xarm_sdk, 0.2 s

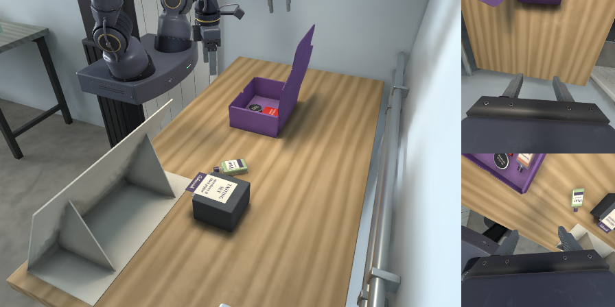R 415 -214 1036, 0 0 -100, 61 -80 0, 80. L 462 327 1062, 19 0 -98, -98 -1 -19, 60. Base. Camera 854 -1066 1459, -31 72 -62, 92 40 0
right.set_servo_cartesian([415.2, -214.0, 1036.3, -180.0, -0.1, 37.3])
right.set_gripper_position(620)
left.set_servo_cartesian([462.4, 327.1, 1061.9, -169.2, -0.1, -89.7])
left.set_gripper_position(464)
base.move(0.0, 0.0, 0.0)

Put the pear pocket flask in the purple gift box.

right.set_servo_cartesian([415.3, -214.2, 1009.7, -179.9, 0.0, 37.3])
left.set_servo_cartesian([462.1, 327.9, 1036.2, -169.2, -0.1, -89.7])
